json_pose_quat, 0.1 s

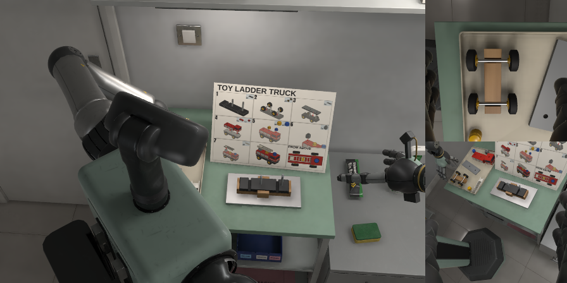R 549 -107 512, -9 78 -61, 97 -8 -24, 126, tips 0 -75 145, 23 74 147, 0 74 147, -23 74 147. L 177 477 112, -25 20 -95, 68 74 -2, 126, tips 0 76 145, 23 -74 147, 0 -74 147, -23 -74 147. Base. Camera -109 -486 1443, 34 54 -77, 83 -56 -3
{"right": {"position": [0.549, -0.107, 0.512], "rotation": [0.368, -0.695, -0.570, -0.239], "gripper": 0.126, "thumb": [0.000, -0.075, 0.145], "index": [0.023, 0.074, 0.147], "middle": [0.000, 0.074, 0.147], "ring": [-0.023, 0.074, 0.147]}, "left": {"position": [0.177, 0.477, 0.112], "rotation": [0.154, -0.360, -0.919, -0.051], "gripper": 0.126, "thumb": [0.000, 0.076, 0.145], "index": [0.023, -0.074, 0.147], "middle": [0.000, -0.074, 0.147], "ring": [-0.023, -0.074, 0.147]}, "base": [0.000, 0.000, 0.000]}

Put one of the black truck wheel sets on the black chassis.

{"right": {"position": [0.549, -0.107, 0.511], "rotation": [0.368, -0.694, -0.570, -0.240]}, "left": {"position": [0.163, 0.476, 0.094], "rotation": [0.165, -0.334, -0.926, -0.055]}}
